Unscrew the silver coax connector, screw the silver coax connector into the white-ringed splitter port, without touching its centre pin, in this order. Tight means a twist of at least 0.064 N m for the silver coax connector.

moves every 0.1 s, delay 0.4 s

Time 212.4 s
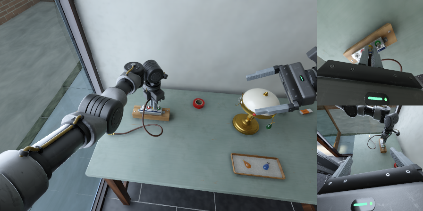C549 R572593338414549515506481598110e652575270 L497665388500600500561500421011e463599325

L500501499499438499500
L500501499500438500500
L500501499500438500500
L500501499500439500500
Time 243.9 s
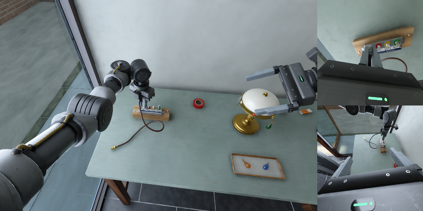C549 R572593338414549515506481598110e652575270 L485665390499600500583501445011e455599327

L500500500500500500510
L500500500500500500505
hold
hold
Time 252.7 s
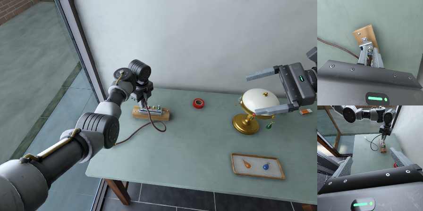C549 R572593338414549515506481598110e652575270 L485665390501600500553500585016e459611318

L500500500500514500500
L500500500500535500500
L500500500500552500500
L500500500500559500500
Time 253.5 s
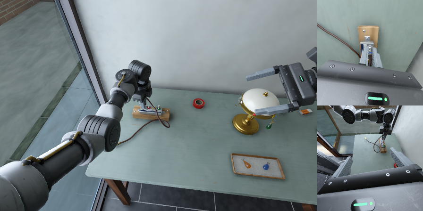C549 R572593338414549515506481598110e652575270 L485665390500600500542500591011e460612318

L500500500500560500500
L500500500500561500500
L500500500500552499500
R500500500 L500500500500533499500
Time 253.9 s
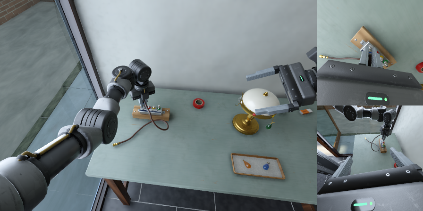C549 R572593338414549515506481598110e652575270 L485665390500600500594500533011e458607322

L500500500500516499510
L500500500500505500505
hold
hold
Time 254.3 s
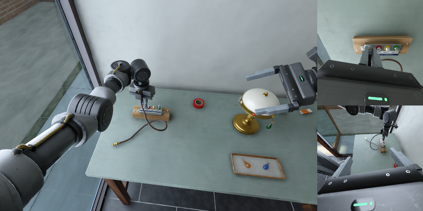C549 R572593338414549515506481598110e652575270 L485665390500600500591500459011e455599327

L499500500500489500500e500508496
L499500500500468500500
L500500500500449500500
L500500500500440500500
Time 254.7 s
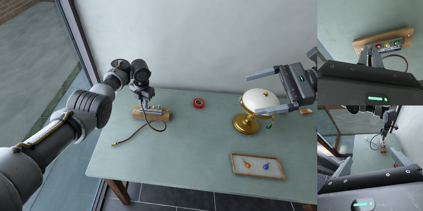C549 R572593338414549515506481598110e652575270 L485665390500600500584500446016e455597328

L500500500500438500500
L500500499500438500500
L500500500501438500500
L500500500501439501500
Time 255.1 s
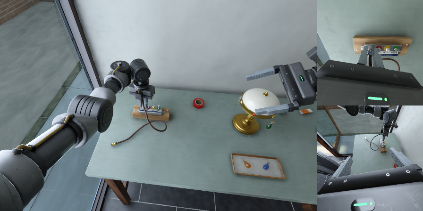C549 R572593338414549515506481598110e652575270 L484665390500600500597500478016e455601326

L500500500500438501500
L500500500500439500500
L500500500500447500500
L500500500500466500500
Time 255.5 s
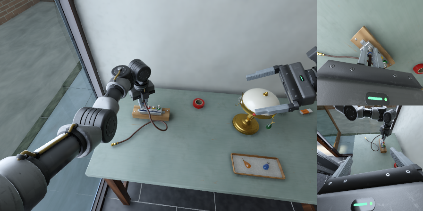C549 R572593338414549515506481598110e652575270 L485665390500600500583500556016e458608321

L500500500500486501491
L500500500500499501500
L500500500500514500500
L500500500500535500500
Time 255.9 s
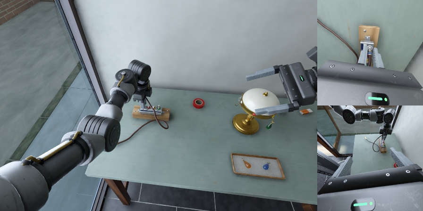C549 R572593338414549515506481598110e652575270 L484665390501600500518500598016e460613317

L500500500500552500500e497494505
L500500500500561500496
L500500500500562500500
L500500500500562500500
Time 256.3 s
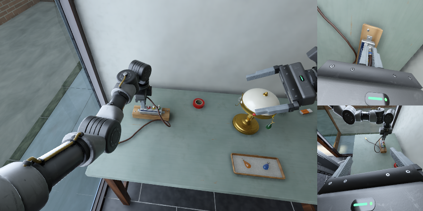C549 R572593338414549515506481598110e652575270 L485665390500600500511500599011e460613317

L500500500500562500500
L500500500500562500500e493481513
L500500500500563500500
L500500500500562500500
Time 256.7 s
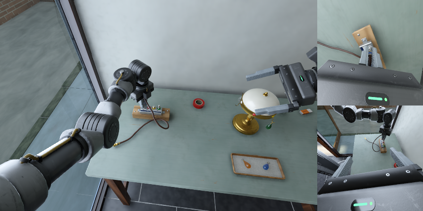C549 R572593338414549515506481598110e652575270 L485665390500600500575500567011e459610320

L500500500500552500500
L500500500500531500500
hold
hold
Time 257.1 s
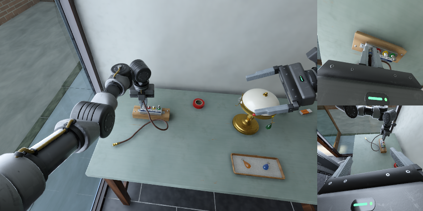C549 R572593338414549515506481598110e652575270 L485666390500600500600500490011e456603325

hold
L500500500500500499510
L500500500500500499505
hold
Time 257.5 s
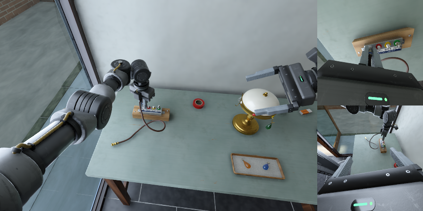C549 R572593338414549515506481598110e652575270 L485666390500600500584501446011e455598328

hold
L500499499
hold
L499500500500497500500
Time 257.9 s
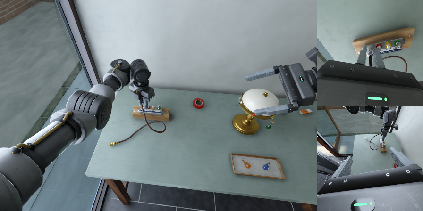C550 R572593338414549515506481598110e652575270 L484666390500600500584500446020e454598328

L499500500500479500500e502509496
L500499500500458500500
L500500500500443500500
L500500500500439500500e508522485
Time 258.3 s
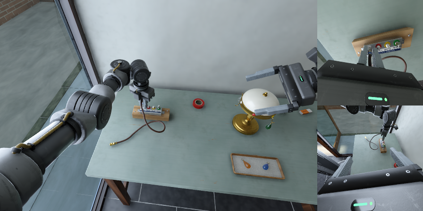C550 R572593338414549515506481598110e652575270 L485666390500600500584500446016e454598327

L500500499500438500500
L500500499500438500500
L500500500500438500500
L500500500500438500500
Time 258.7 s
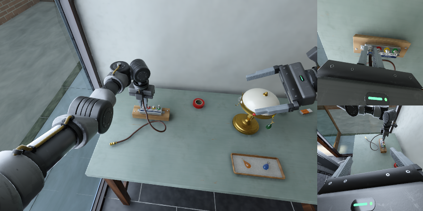C549 R572593338414549515506481598110e652575270 L484665390500600500599500488016e455602325

L500500500500438501500
L500500500500441501500
L500500500500457500500
L500500500500476500490
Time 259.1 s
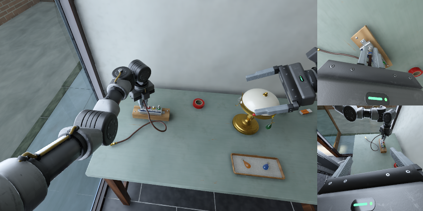C549 R572593338414549515506481598110e652575270 L485665390501600500577500564016e458610320

L500500500500493500500
L500501500500504501500
L500501500500523500500
L500501500500542500500
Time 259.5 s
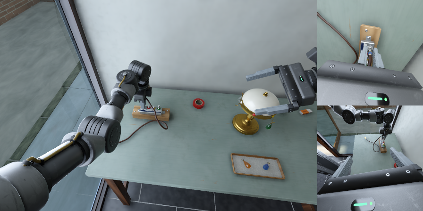C549 R572593338414549515506481598110e652575270 L485665390500600500512500599016e460613317

L500501500500554500500
L500501500500556500500
L500501500500556500500e496490509
L500501500500556500500
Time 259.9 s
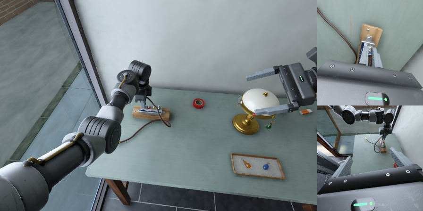C549 R572593338414549515506481598110e652575270 L485665390500600500515500599011e460613317

L500501500500557500500
L500500499500557500500
L500500499500557500500
L500500499500555500500
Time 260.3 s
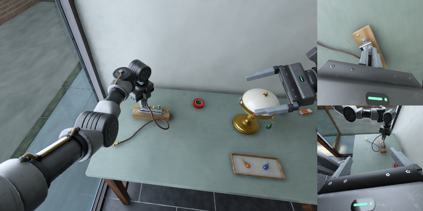C549 R572593338414549515506481598110e652575270 L485665390500600500576500564011e458609320

L500500499500547500500e496484509
L500500499500535500500
L500500500500520500500
hold
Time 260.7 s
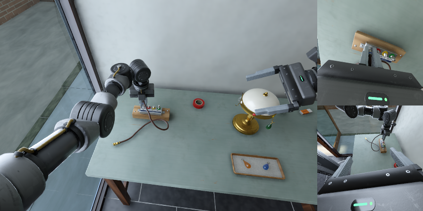C550 R572593338414549515506481598110e652575270 L485665390500600500600500495011e456603325

L500500500
hold
hold
L500500500500508499500
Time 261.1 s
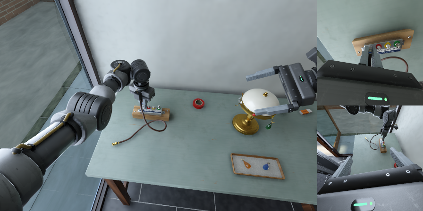C549 R572593338414549515506481598110e652575270 L485666390500600500585501448011e455598327

L500500500500515499500
L500500500500514500500
hold
hold
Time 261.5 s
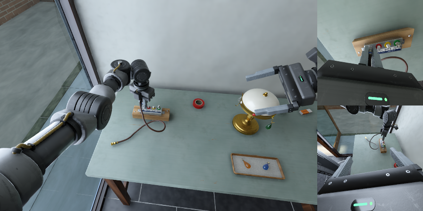C549 R572593338414549515506481598110e652575270 L485666390500600500585501447011e455598327

hold
hold
hold
hold
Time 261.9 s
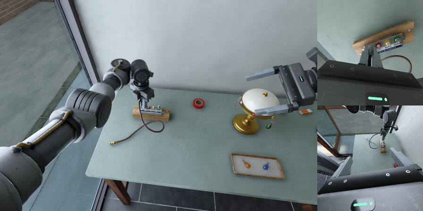C549 R572593338414549515506481598110e652575270 L485666390500600500576501435011e454597328

hold
hold
hold
hold
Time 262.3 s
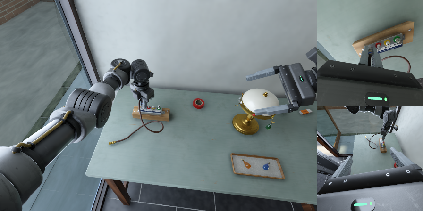C549 R572593338414549515506481598110e652575270 L485666390500600500576501435011e454597328

hold
hold
hold
hold
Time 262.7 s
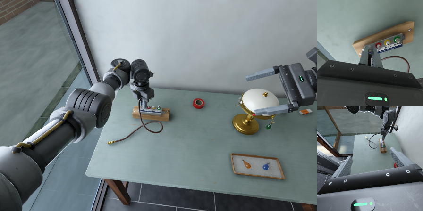C549 R572593338414549515506481598110e652575270 L485666390500600500576501435011e454597328

hold
hold
hold
hold
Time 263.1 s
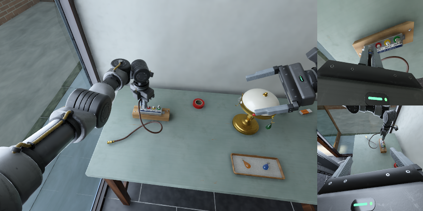C549 R572593338414549515506481598110e652575270 L485666390500600500576501435011e454597328

hold
hold
hold
hold
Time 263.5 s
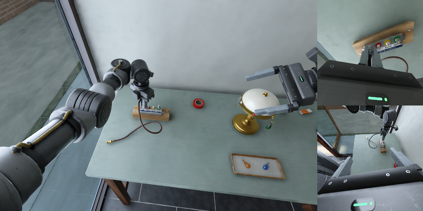C549 R572593338414549515506481598110e652575270 L485666390500600500576501435011e454597328

hold
hold
hold
hold
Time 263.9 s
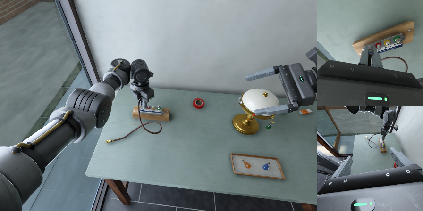C549 R572593338414549515506481598110e652575270 L485666390500600500576501435011e454597328

hold
hold
hold
hold
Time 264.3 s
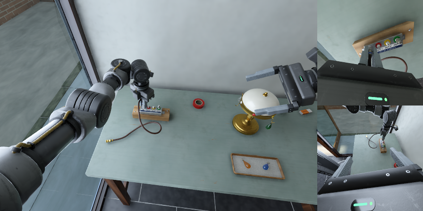C549 R572593338414549515506481598110e652575270 L485666390500600500576501435011e454597328

hold
hold
hold
hold
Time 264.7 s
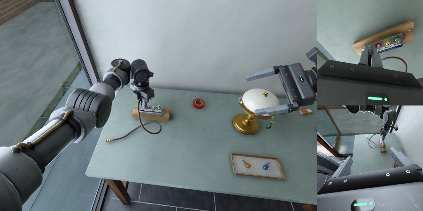C549 R572593338414549515506481598110e652575270 L485666390500600500576501435011e454597328

hold
hold
hold
hold
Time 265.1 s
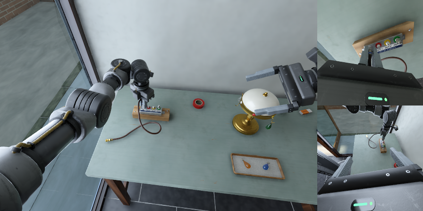C549 R572593338414549515506481598110e652575270 L485666390500600500576501435011e454597328

hold
hold
hold
L500500500500500499510
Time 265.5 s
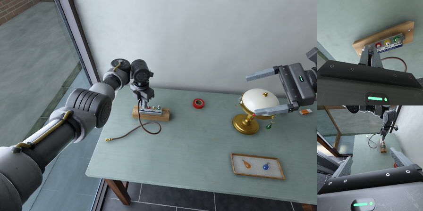C549 R572593338414549515506481598110e652575270 L485666390500600500576501435011e454597328

L500500500500500499504
hold
hold
hold
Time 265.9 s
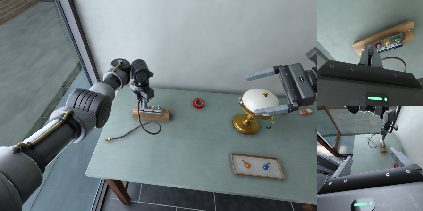C549 R572593338414549515506481598110e652575270 L485666390500600500576501435011e454597328

hold
L499496500500497500500
L499489500500491500500
L500476500500486500514
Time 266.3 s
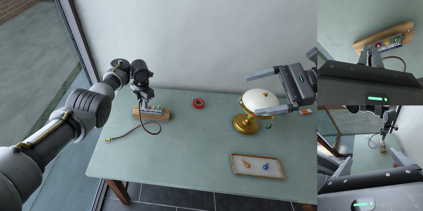C549 R572593338414549515506481598110e652575270 L485666390500600500576500435016e454597328

L500461500500482500500e506490504
L500450500500482500524e509482507
L500444500499484500500e510471510
L501444501499490500500e512467510
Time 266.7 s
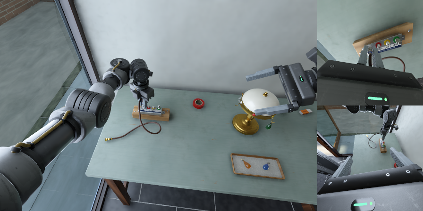C550 R572593338414549515506481598110e652575270 L484664390500600500579500439016e454597328

L502447504e513469508
L503456505e507470508
L502465505e501469509
L501474504
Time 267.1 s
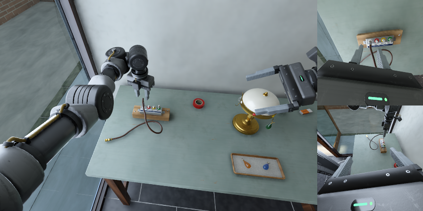C549 R572593338414549515506481598110e652575270 L484647390500600501591500458040e457590331

L500482502
L501490501
hold
L500499500
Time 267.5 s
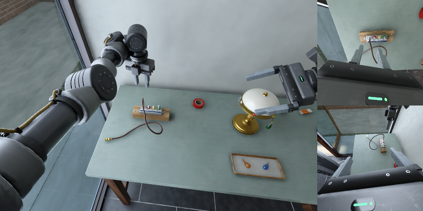C549 R572593338414549515506481598110e652575270 L485630392500600500592500461040e459579334

hold
hold
hold
hold
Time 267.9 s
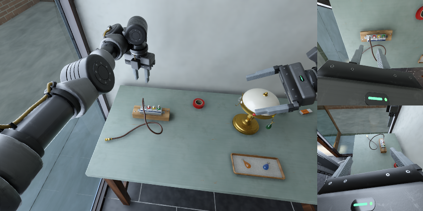C549 R572593338414549515506481598110e652575270 L485625393500600500592500461040e459574335

hold
hold
hold
hold
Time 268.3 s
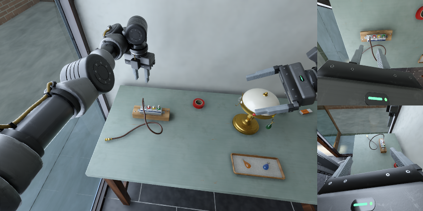C549 R572593338414549515506481598110e652575270 L485625393500600500592500461040e459574335

hold
hold
hold
hold
hold
